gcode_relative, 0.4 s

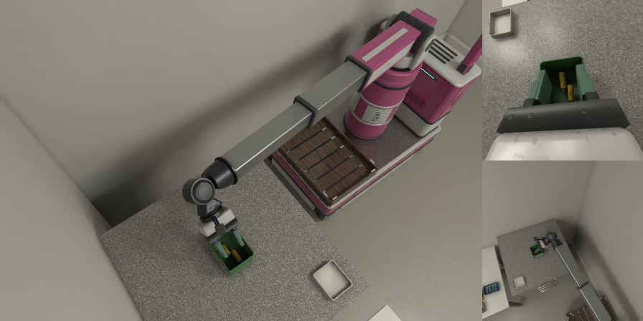R 1045 320 100, -1 80 -61, 100 2 1, 44. Camera 1208 587 1145, -29 -40 -87, -81 58 1

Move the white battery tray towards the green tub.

G91 G1 X-17.1 Y18.4 Z4.4 A0.0 B0.0 C0.0 S94.0
